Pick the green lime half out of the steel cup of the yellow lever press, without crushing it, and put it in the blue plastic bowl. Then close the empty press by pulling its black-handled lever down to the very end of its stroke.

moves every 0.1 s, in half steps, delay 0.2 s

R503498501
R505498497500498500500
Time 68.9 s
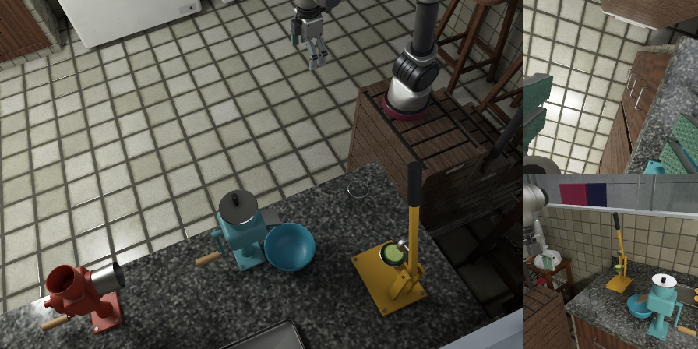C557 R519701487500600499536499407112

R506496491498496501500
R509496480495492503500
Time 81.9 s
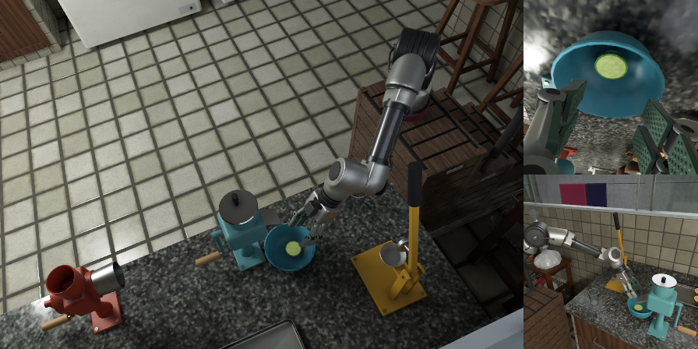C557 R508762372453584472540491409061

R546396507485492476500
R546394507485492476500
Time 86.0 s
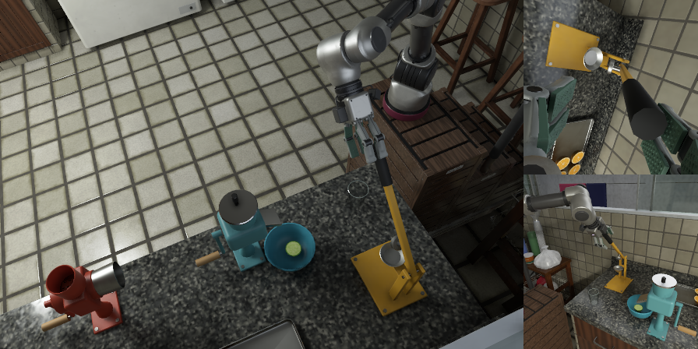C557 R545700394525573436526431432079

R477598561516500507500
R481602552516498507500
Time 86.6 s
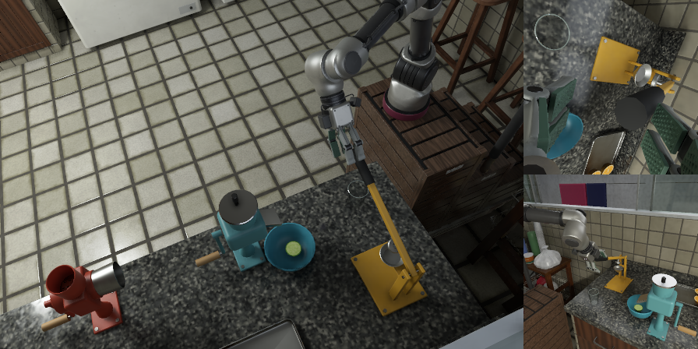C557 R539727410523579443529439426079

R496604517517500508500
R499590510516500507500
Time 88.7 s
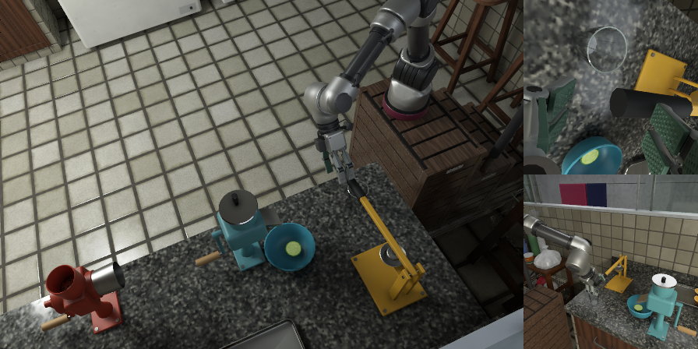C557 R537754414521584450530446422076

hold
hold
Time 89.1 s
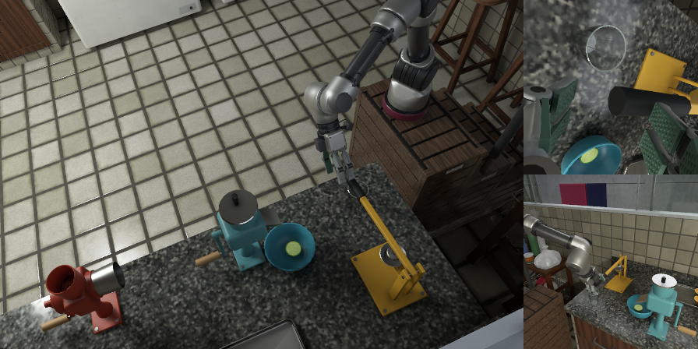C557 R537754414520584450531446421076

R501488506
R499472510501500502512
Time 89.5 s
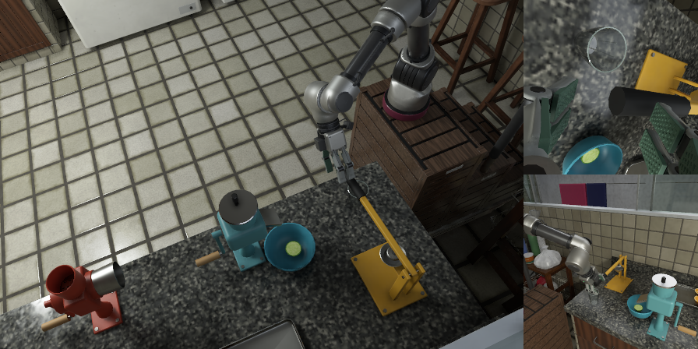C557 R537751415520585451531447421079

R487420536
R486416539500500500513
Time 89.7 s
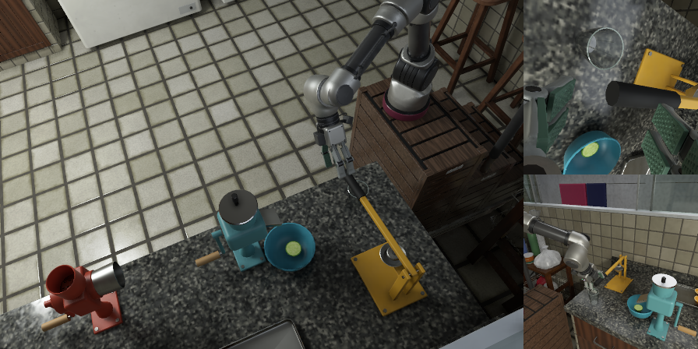C557 R536746417520585451531447421096

R487422536
R490436530500500500504
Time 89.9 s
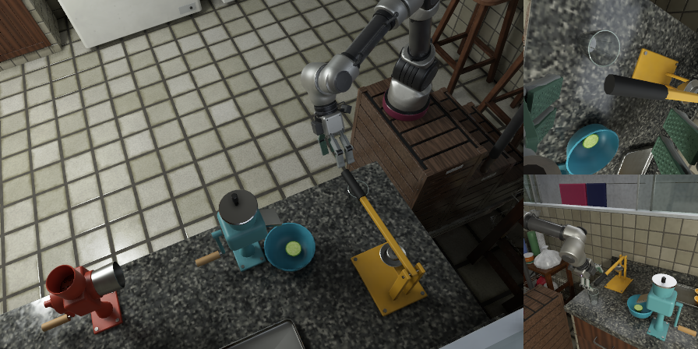C557 R534737422520585451531447421108

R492458521
R497474514
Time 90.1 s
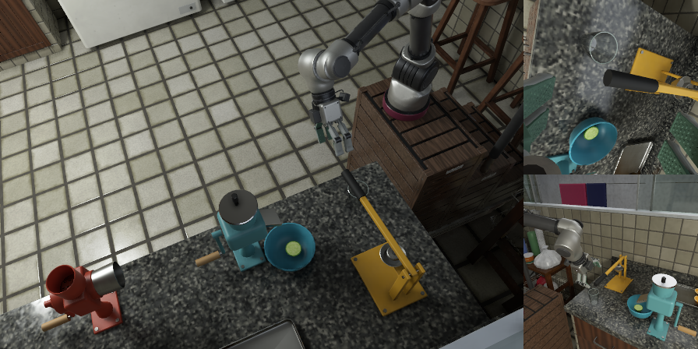C557 R533730425519585451531447421112

hold
hold
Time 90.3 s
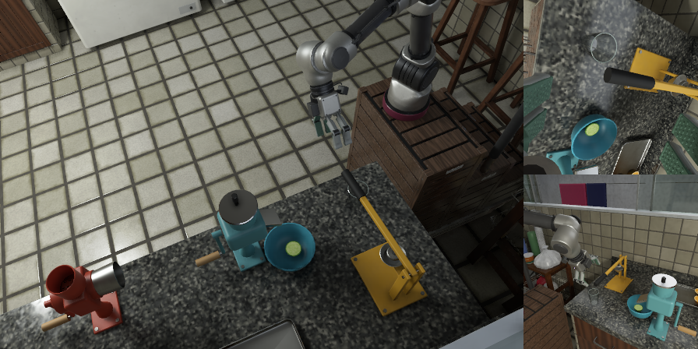C557 R532727427520585451531447421112

hold
hold
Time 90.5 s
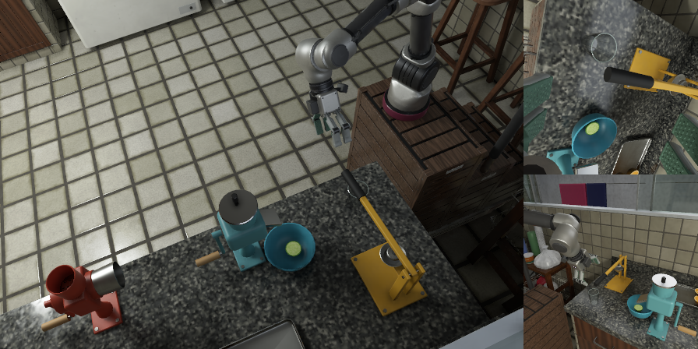C557 R532727426520585451531447421112

hold
R503498498
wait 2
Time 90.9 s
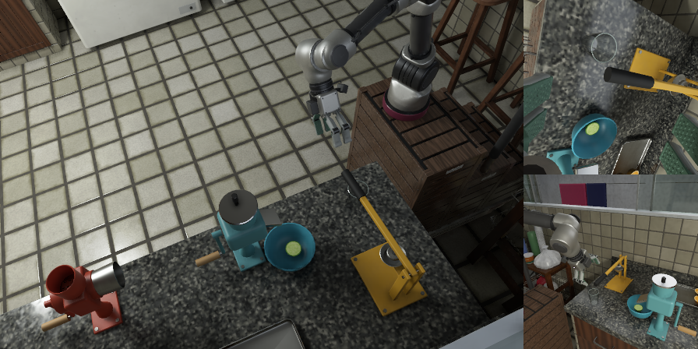C557 R532727426520585451531447421112

hold
hold
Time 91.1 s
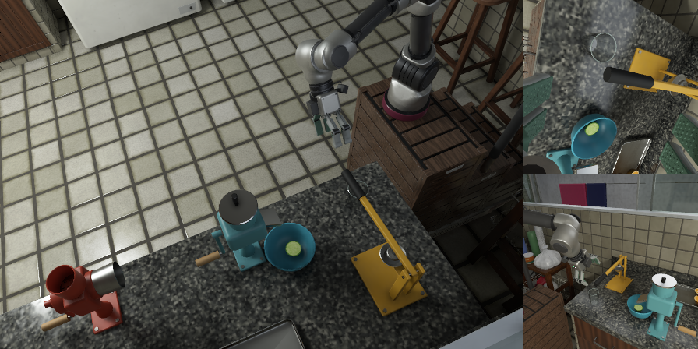C557 R532727426520585451531447421112

hold
hold
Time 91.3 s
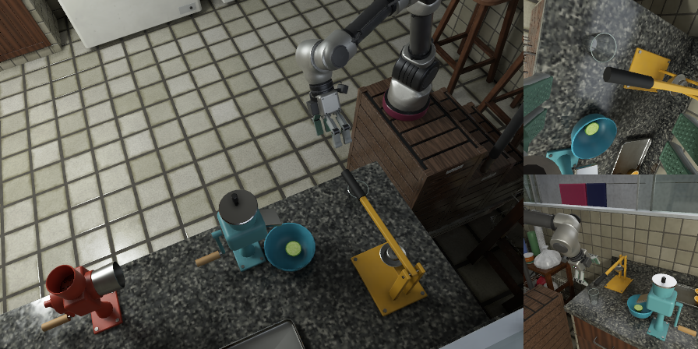C557 R532727426520585451531447421112

hold
hold
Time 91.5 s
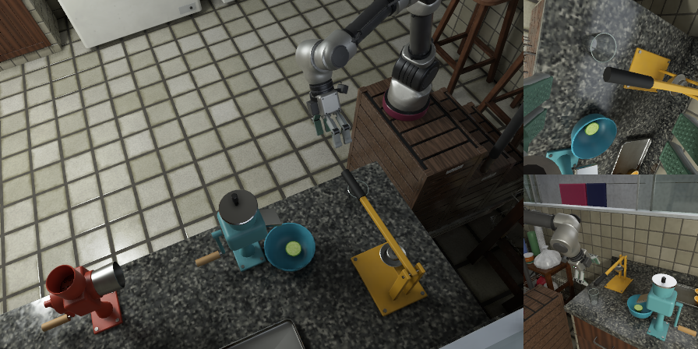C557 R532727426520585451531447421112

hold
hold
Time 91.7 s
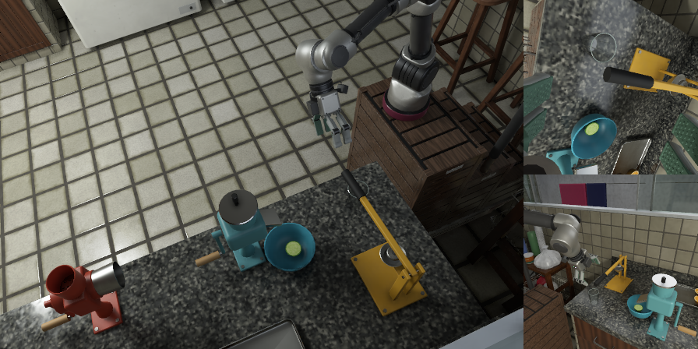C557 R532727426520585451531447421112

done
